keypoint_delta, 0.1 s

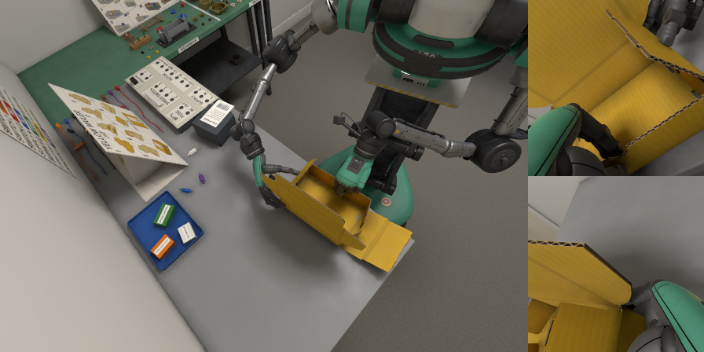R -7 692 339, 88 37 -30, -46 48 -75, 93, tips 14 -5 124, 24 102 126, 6 104 125, -10 40 66, -21 39 59. L 156 717 345, 1 100 -2, 62 1 78, 0, tips 13 -42 124, 20 -53 125, 7 -54 124, -10 -43 56, -22 -42 51. Base. Camera 1559, -10 87 48, 99 12 0

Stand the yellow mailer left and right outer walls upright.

R514499507496518475482504488t503501500i500500499m500495501r500500499l500499499 L498500500503500503497500496t505468483i500515493m497515491r500501500l501501501 B500500500
